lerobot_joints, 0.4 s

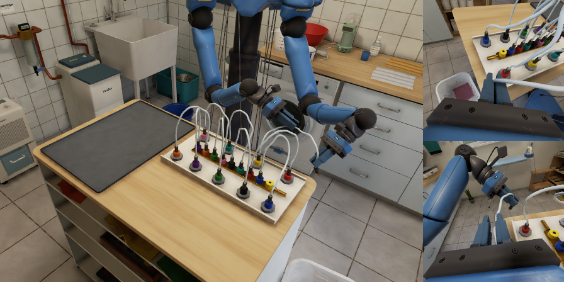R joints -37 25 103 29 -66 156, 534 250 189, 39 84 -37, 91 -42 0, 15. L joints 28 38 79 50 -104 114, 660 337 125, 41 -62 -67, -84 -55 0, 7. Torso joints 626. Base. Camera 1554 90 820, -79 -12 -60, -18 98 5
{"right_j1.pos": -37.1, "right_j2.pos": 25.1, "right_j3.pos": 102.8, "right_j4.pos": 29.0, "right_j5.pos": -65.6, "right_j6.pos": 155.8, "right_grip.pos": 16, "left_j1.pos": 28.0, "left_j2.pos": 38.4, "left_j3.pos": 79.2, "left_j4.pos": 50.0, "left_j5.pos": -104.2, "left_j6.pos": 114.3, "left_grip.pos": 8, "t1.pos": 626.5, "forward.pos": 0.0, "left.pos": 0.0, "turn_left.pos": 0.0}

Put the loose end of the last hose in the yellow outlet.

{"right_j1.pos": -37.1, "right_j2.pos": 25.0, "right_j3.pos": 102.8, "right_j4.pos": 29.0, "right_j5.pos": -65.5, "right_j6.pos": 155.8, "right_grip.pos": 31, "left_j1.pos": 28.0, "left_j2.pos": 38.5, "left_j3.pos": 79.1, "left_j4.pos": 50.0, "left_j5.pos": -104.3, "left_j6.pos": 114.4, "left_grip.pos": 0, "t1.pos": 626.5, "forward.pos": 0.0, "left.pos": 0.1, "turn_left.pos": 0.0}
